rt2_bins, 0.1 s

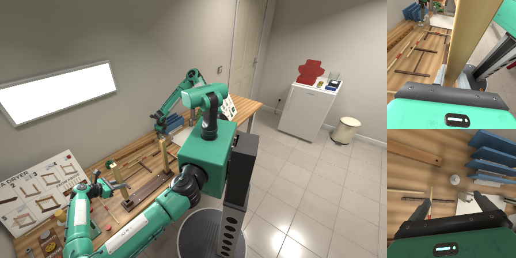R 557 -356 988, 21 -27 -94, -3 -96 27, 110. L 484 213 1058, -28 -82 -50, -94 34 -1, 28. Base. Camera -123 635 1865, 30 -75 -59, -93 -36 -2

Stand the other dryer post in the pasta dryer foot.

0 128 128 128 128 128 128 0 128 128 125 127 129 127 255 128 128 128
